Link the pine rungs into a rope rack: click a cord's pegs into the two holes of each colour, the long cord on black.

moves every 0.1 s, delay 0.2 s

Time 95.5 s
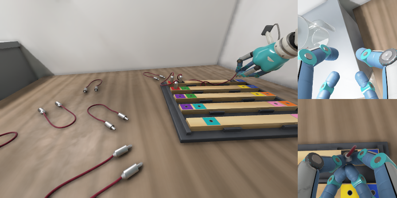C531 R588532354493570571570554454000t500489621i514500622m500503617r494500618e639475262 L379443318474583550582492556035t500524623i524500623m500476623r476500623e362439240 E497532

R500507500
R500507499
R500506499
R500504499
R500503499t500525480i461500462m500473473r529500473
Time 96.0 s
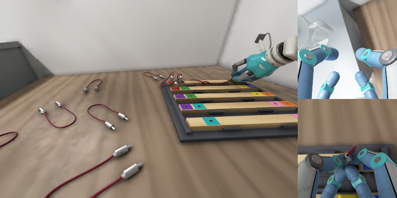C531 R588537356493569572570554454000t500489621i514500622m500503617r494500618e637480265 L379443318474583550582492556035t500524623i524500623m500476623r476500623e362439240 E497532

Rt500527476i459500456m500470467r531500467
Rt500530472i457500450m500468462r534500462
hold
Rt500530471
hold
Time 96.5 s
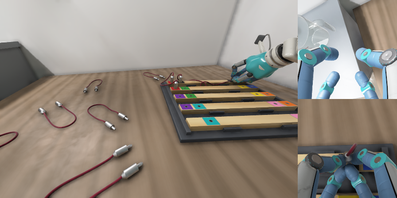C531 R588538356493569572570554455000t500489621i514500622m500503617r494500617e637480265 L379443318474583550582492556035t500524623i524500623m500476623r476500623e362439240 E497532

hold
R500504499
R500508499
R500510499
R500511498
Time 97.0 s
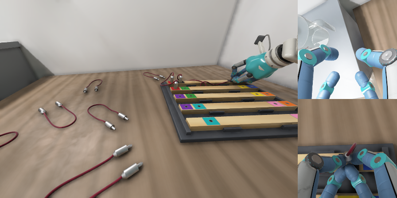C531 R588538356493569572570555455000t500489621i514500622m500502617r494500617e637481265 L379443318474583550582492556035t500524623i524500623m500476623r476500623e362439240 E497532

R501511498
R501511498
R501508499
hold
R501504499
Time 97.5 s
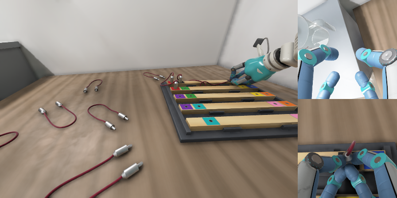C531 R588540356493568573571555455000t500489621i514500622m500502617r494500617e637482265 L379443318474583550582492556035t500524623i524500623m500476623r476500623e362439240 E497532

R501500498
R501498499
hold
R500498499t500530472i458500451m500469463r533500463
Rt500526478i461500461m500473471r529500471
Rt500522483i465500469m500477478r525500478
